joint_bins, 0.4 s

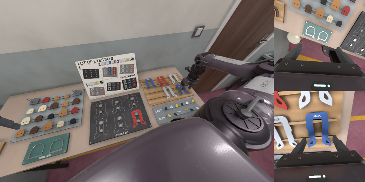R joints 87 95 -109 79 -69 5 -89, 314 -629 37, 0 0 -100, -28 -96 0, 84. L joints -22 131 22 107 -71 34 129, 445 360 274, 0 0 -100, 0 -100 0, 110. Torso joints 798. Base. Head -31 53. Camera 118 -40 633, 51 -32 -80, -52 -85 0

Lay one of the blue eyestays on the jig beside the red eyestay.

122 124 122 127 140 131 132 195 128 128 128 128 128 128 128 255 128 128 128 128 128 128
